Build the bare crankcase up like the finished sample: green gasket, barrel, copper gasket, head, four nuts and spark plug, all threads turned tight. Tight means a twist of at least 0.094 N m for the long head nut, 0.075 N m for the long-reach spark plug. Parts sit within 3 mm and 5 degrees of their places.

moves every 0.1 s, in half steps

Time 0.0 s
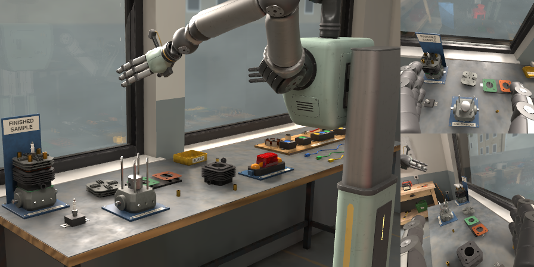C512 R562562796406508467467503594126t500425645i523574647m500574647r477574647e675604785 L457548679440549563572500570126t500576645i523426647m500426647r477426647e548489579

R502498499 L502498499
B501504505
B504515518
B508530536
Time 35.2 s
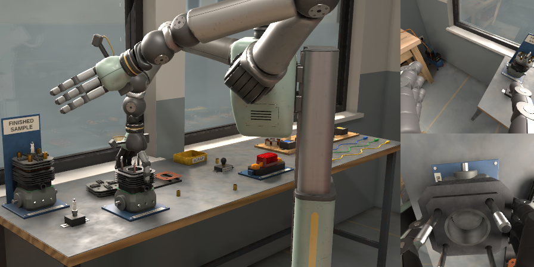C512 R448634692500600499430501571106t500438646i523562647m500562647r477562647e476519747 L430548570416549522525500597126t500576645i523426647m500426647r477426647e561489533

Rt500507501i500496501m500495501r500496501
Rt500499500i500501500m500501500r500501500
R502506499
Ri500501500m500501500r500501500
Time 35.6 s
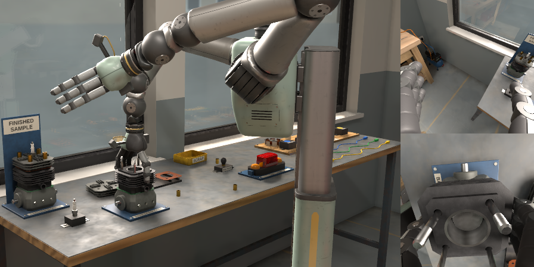C512 R447635692500600499430501571110t500435645i523563647m500563647r477563647e476520747 L430548570416549522525500597126t500576645i523426647m500426647r477426647e560489533

Rt500500501i500501500m500501500
Rt500498500i500503500m500503500r500503500
Rt500494500i500506500m500506500r500506500
Rt500490500i500509500m500509500r500506501
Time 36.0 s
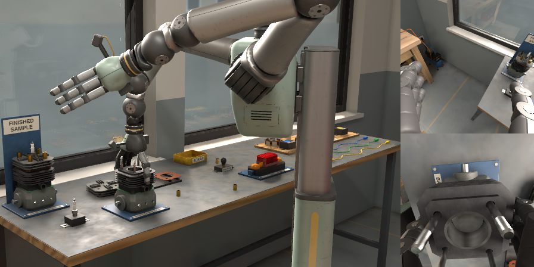C512 R447635692500600499430501571116t500433645i523567647m500567647r477567646e476520747 L430548570416549522525500597126t500576645i523426647m500426647r477426647e560489533

Rt500493500m500506500r500506500
Rt500495500m500504500r500505500
Ri500501500r500503500
hold
hold
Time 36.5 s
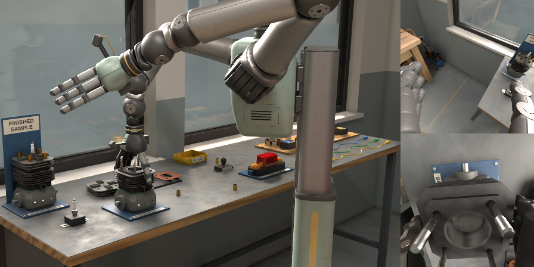C512 R448635692500600499430501571126t500424645i523574647m500574646r477574647e476520747 L430548570416549522525500597126t500576645i523426647m500426647r477426647e560489533

R503478498
R502456499t500502500i500498500m500498500r500498500
R494436502500504503500t500505500i500495500m500494500r500495500
R491426507499512506500t500508500i500492500m500491500r500492500
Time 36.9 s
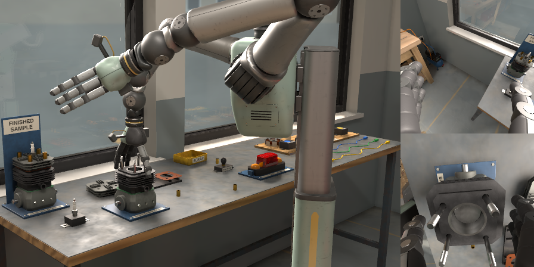C512 R447627692499600499430500572126t500426645i523571647m500571647r477572647e478515749 L429548570416549522525500597126t500576645i523426647m500426647r477426647e560489533

R488424514496534511500t500509500i500496500m500495500r500491500
R485426522494558518500t500503500i500496500m500495500r500496500e535464541
R487436528490566523500t500501500i500496500m500497500r500497500
R490444536489568524500t500501500
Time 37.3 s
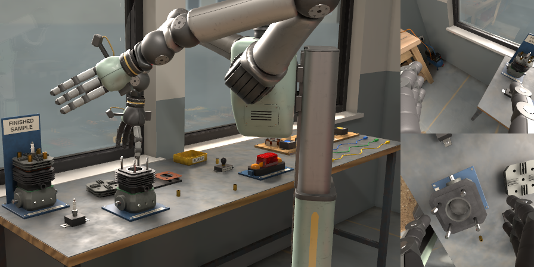C512 R443612696486599497461497592113t500433646i523565647m500564647r477564647e485508757 L430548570416549522525500597126t500576645i523426647m500426647r477426647e560489533

R494456543486570524500
R496466549483570524500t500501500m500499500
R501478553481568521500t500508502i500496501m500495501r500496501
R504486556481568521500t500501500i500500499m500500499r500500499e541510552
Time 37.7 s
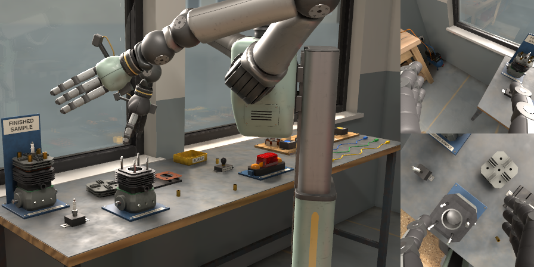C512 R442604707468595497511507599109t500435646i523562647m500562647r477562647e495508770 L430548570416549522525500597126t500576645i523426647m500426647r477426647e560489533

R507496553478568517500t500505500i500498500m500498500r500498500e538514544
R507502551478568515500t500511501i500495501m500495501r500495501e532518541
R508506552476570512500t500499499i500501500m500502500r500501500e530520535
R509510549475568507500
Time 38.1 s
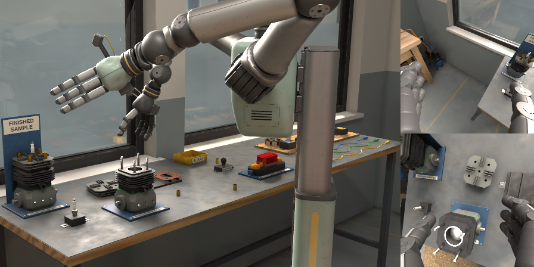C512 R443604719457590501557526578099t500442647i523559648m500559647r477559648e503511779 L430548570416549522525500597126t500576645i523426647m500426647r477426647e560489533

R510512548474568506500i500504499
R509514547474568503500r500502499
R511516545474566503500t500498499
R511518542474568503500e522518521
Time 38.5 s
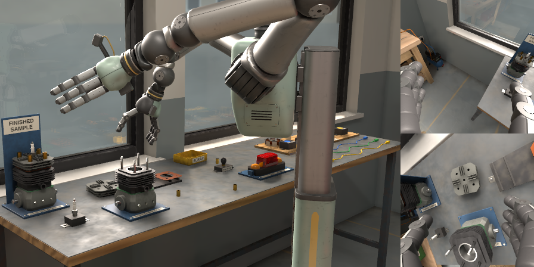C512 R444607730456590505585539535108t500437645i523562647m500562647r477562647e509517786 L430548570416549522525500597126t500576645i523426647m500426647r477426647e560489533

R514520543473568504500e523518520
R512520541474566506500
R512524541474568506500
R514524540474568506500
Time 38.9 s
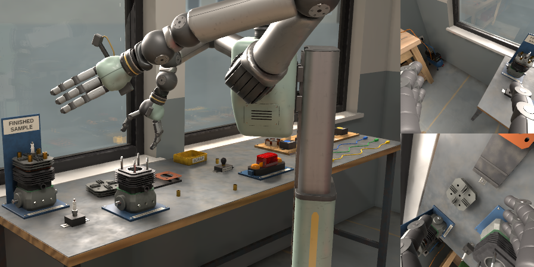C512 R447613740457590509588544480109t500436645i523562647m500562647r477563647e514521791 L430548570416549522525500597126t500576645i523426647m500426647r477426647e560489533

R514524540475568507500
R514526540473568508500e525520516
R516528539473568508500
R516526539474568506500
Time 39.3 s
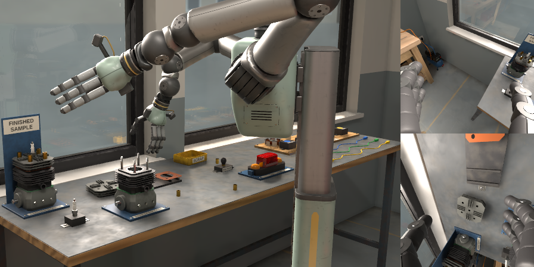C512 R450619749458590513563539433109t500436645i523562647m500562647r477563646e520526794 L430548570416549522525500597126t500576645i523426647m500426647r477426647e560489533

R517528540473568504500
R516530539473566501500
R518532539473568496500
R520532541474568493500e508508504
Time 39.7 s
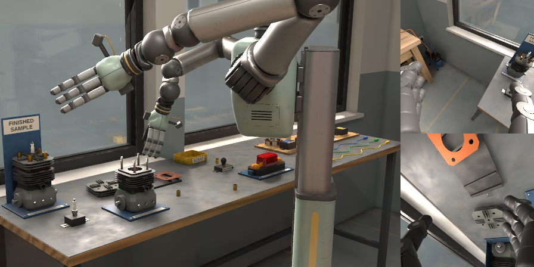C512 R453626758465593515520523405109t500436645i523562647m500562647r477563646e525531797 L430547570416549522525500597126t500576645i523426647m500426647r477426647e560489533

R518534539474568490500
R520536541474568487500
R522540541475568484500
R525542541476568483500
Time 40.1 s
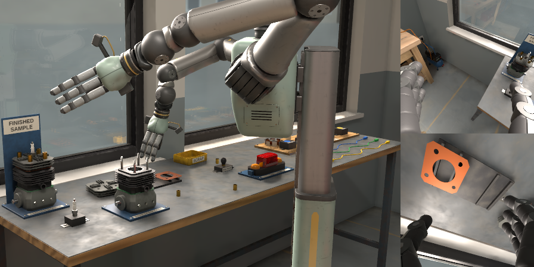C512 R458634767481598510470504405109t500436645i523562647m500562647r477563646e527534798 L430548570416549522525500597126t500576645i523426647m500426647r477426647e560489533

R528546539479566481500
R533550538482564481500
R537552530488546484500e497514500
R540550522491526489500
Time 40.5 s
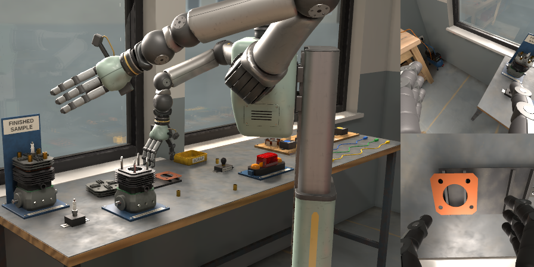C512 R465645775498600502432500427109t500436645i523562647m500562647r477563646e527538798 L430548570416549522525500597126t500576645i523426647m500426647r477426647e560489533

R532538511496510495500
R521528501499502498500
R510514497
hold
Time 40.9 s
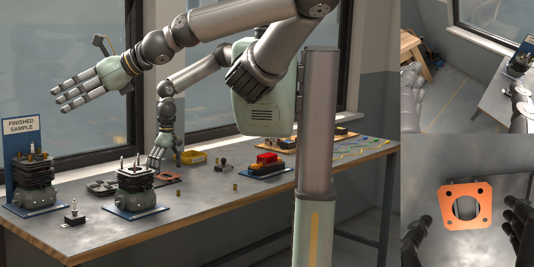C512 R470652777500600500429500430109t500436645i523562647m500562647r477563646e528540798 L430548570416549522525500597126t500576645i523426647m500426647r477426647e560489533

hold
hold
R504512499
R506524501500500503500
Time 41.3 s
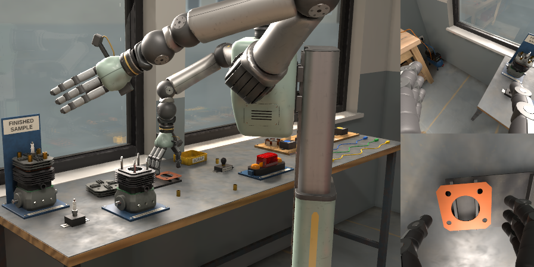C512 R470653777500600500429500430109t500436645i523562647m500562647r477563646e528541798 L430548570416549522525500597126t500576645i523426647m500426647r477426647e560489533

R504528499
R504526499498500501500t500502500i500498500m500499500r500498500
R502520499t500503500i500499500
R502512499t500506501i500497501m500497501r500497501
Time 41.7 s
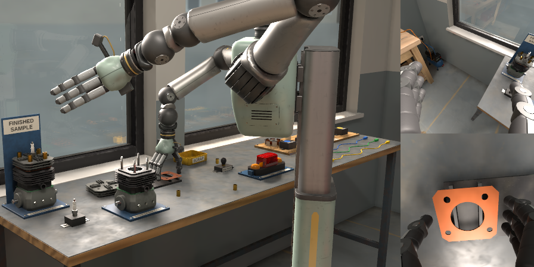C512 R470659777499600499429499430107t500437645i523561647m500562647r477561646e527543798 L430548570416549522525500597126t500576645i523426647m500426647r477426647e560489533

R500504497t500501500i500499500m500498500r500499500
Rt500502500i500498500m500499500r500498500
Rt500503501i500497500m500498500r500497500
Rt500501500i500498500r500498500
Rt500503500i500496500m500495500r500495500
Rt500506500i500493500m500492500r500493500
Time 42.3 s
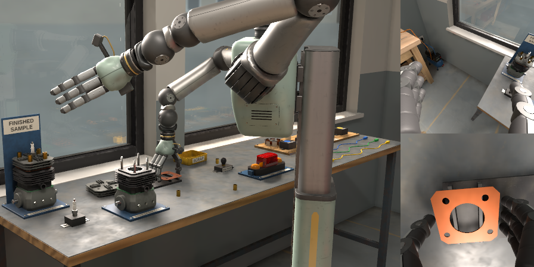C512 R470660777499600499429499430099t500441645i523558647m500558647r477557647e527543798 L430548570416549522525500597126t500576645i523426647m500426647r477426647e560489533

Rt500509500i500490500m500490500r500495500
Ri500496500m500496500r500495500
Rt500497500i500501500m500501500r500499500
Rt500501500i500499500m500499500r500498500
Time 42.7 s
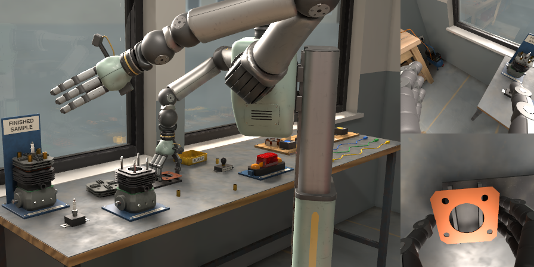C512 R470660777499600499429499430093t500443645i523553647m500553647r477553647e527543798 L430548570416549522525500597126t500576645i523426647m500426647r477426647e560489533

Rt500503500i500498500r500497500
Rt500506500i500495500m500496500r500496500
Rt500506500m500496500r500496500
Rm500496500r500496500
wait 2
R500480497
R501462494501500502500
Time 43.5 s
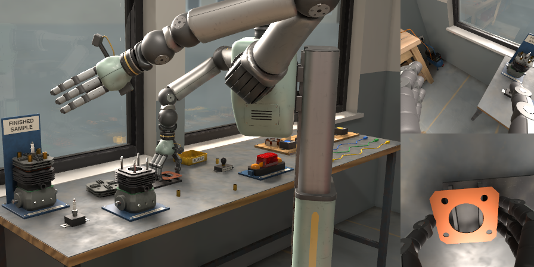C512 R470659777499600499429499430090t500444645i523552646m500552647r477552646e527543798 L430548570416549522525500597126t500576645i523426647m500426647r477426647e560489533

R499446483504500505500
R495436468509500511500
R488426446516500523500
R485424427519500533500
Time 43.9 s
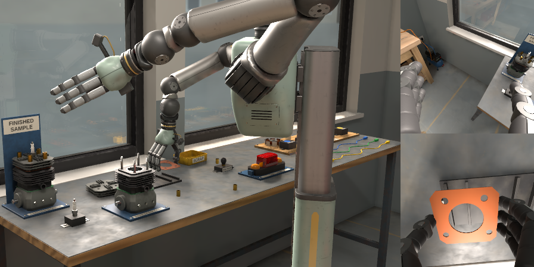C512 R468646771490599505429496430090t500444645i523552646m500552647r477552646e532540800 L430548570416549522525500597126t500576645i523426647m500426647r477426647e560489533

R481422415518500539500
R479426412514500540500
R477432411505498532500e452478487
R475434408498498520500
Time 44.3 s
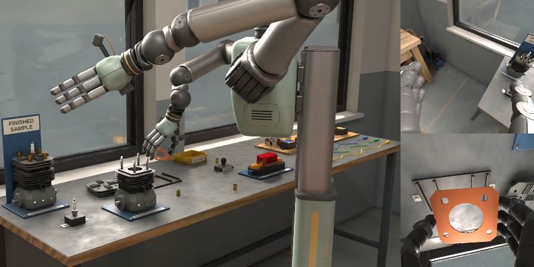C512 R463630752463592514432484428090t500444645i523552646m500552647r477552646e528536798 L430548570416549522525500597126t500576645i523426647m500426647r477426647e560489533

R473438409492498509500
R472440404488498504500
R474442403488496502500
R471444403488496497500e425450447
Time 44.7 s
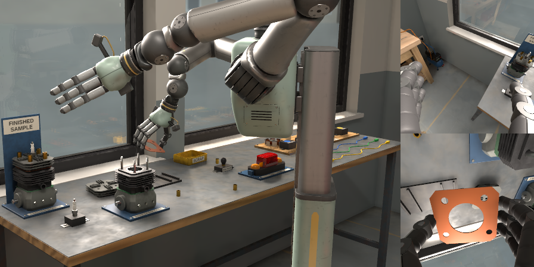C512 R456617732458591507434475429090t500444645i523552646m500552647r477552646e512529791 L429548570416549521525500597126t500576645i523426647m500426647r477426647e560489533

R468452403489498483500e419432434
R466456399489500470500e417430418
R465464395492500458500e412430396
R465476395495500453500e414438379
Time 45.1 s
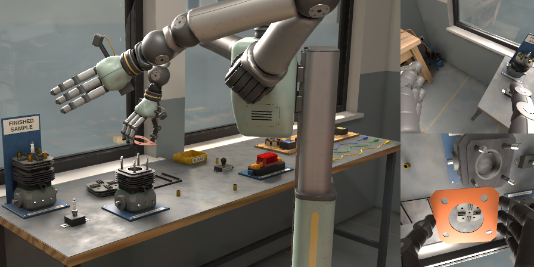C512 R449608711477597500431484430090t500444645i523552646m500552647r477552646e494514773 L430548570416549521525500597126t500576645i523426647m500426647r477426647e560489533

R470500411500500462500e426462385
R479522432502500473500e442494408
R490532462500500484500
R499532486
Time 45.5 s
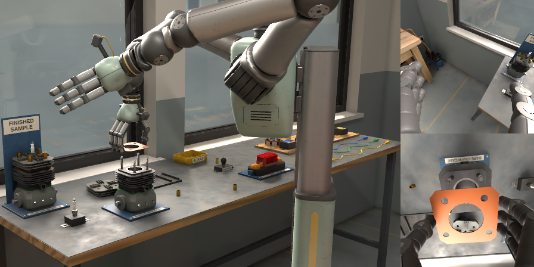C512 R444611695500600501429500430090t500444645i523552646m500552647r477552646e482510753 L429548569416549522525500597126t500576645i523426647m500426647r477426647e561489533

R503520498
hold
hold
hold
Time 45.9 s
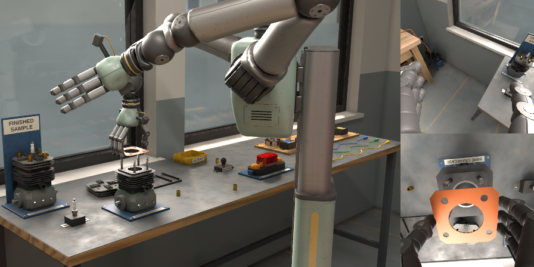C512 R444614695500600500429500430090t500444645i523552646m500552647r477552646e481512753 L430548570416549522525500597126t500576645i523426647m500426647r477426647e561489533

hold
hold
R512506490500498500500
R521512481
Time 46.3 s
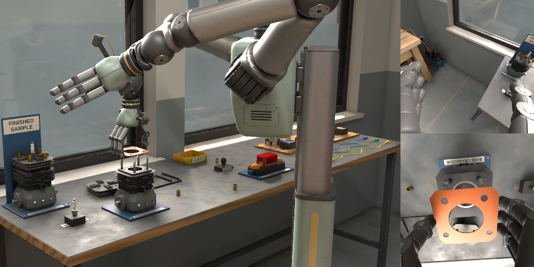C512 R445614695500600500429500430090t500444645i523552646m500552647r477552646e480513752 L430548570416549522525500597126t500576645i523426647m500426647r477426647e560489533

R519512482499498498500
R512508490
hold
hold
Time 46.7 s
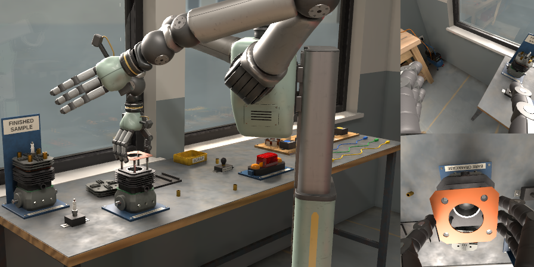C512 R448617692501600499430500429090t500444645i523552646m500552647r477552646e479514752 L429548570416549522525500597126t500576645i523426647m500426647r477426647e560489533

R502500499
hold
hold
R503498500
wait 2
